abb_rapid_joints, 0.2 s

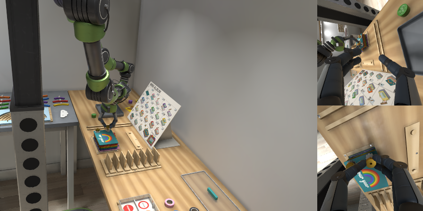R joints -55 17 61 37 -93 67, 286 187 885, 1 -1 -100, 97 -26 1, 14, tips 0 -16 144, 12 14 146, -12 16 146. L joints 39 29 45 2 -94 -163, 400 435 949, -52 -69 -50, 24 45 -86, 40, tips 0 29 146, 12 -28 147, -12 -28 147. Torso joints 822. Base. Camera -83 -1160 1629, 41 82 -39, 91 -40 12
T_ROB_R: MoveAbsJ [-55.2,17.0,61.4,36.8,-93.1,67.5], vmax, fine, tool0;
T_ROB_R: g_MoveTo 13.9;
T_ROB_R: Set_thumb [0.0,-16.2,144.4];
T_ROB_R: Set_index [11.5,13.9,146.5];
T_ROB_R: Set_middle [-11.5,15.8,146.4];
T_ROB_L: MoveAbsJ [38.6,29.1,45.1,1.8,-93.9,-162.9], vmax, fine, tool0;
T_ROB_L: g_MoveTo 40.1;
T_ROB_L: Set_thumb [0.0,29.2,145.8];
T_ROB_L: Set_index [11.5,-28.0,146.6];
T_ROB_L: Set_middle [-11.5,-28.1,146.5];
Set_torso [822.0];
Set_base [0.0,0.0,0.0];

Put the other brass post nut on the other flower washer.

T_ROB_R: MoveAbsJ [-55.2,17.4,59.5,36.8,-92.0,66.3], vmax, fine, tool0;
T_ROB_R: g_MoveTo 0.1;
T_ROB_R: Set_thumb [0.0,-3.2,139.3];
T_ROB_R: Set_index [11.5,2.3,141.9];
T_ROB_R: Set_middle [-11.5,5.4,142.5];
T_ROB_L: MoveAbsJ [38.6,29.0,45.2,1.8,-94.0,-162.9], vmax, fine, tool0;
T_ROB_L: g_MoveTo 40.4;
T_ROB_L: Set_thumb [0.0,28.7,145.7];
T_ROB_L: Set_index [11.5,-27.3,146.5];
T_ROB_L: Set_middle [-11.5,-27.5,146.4];
Set_base [0.0,-0.1,0.0];
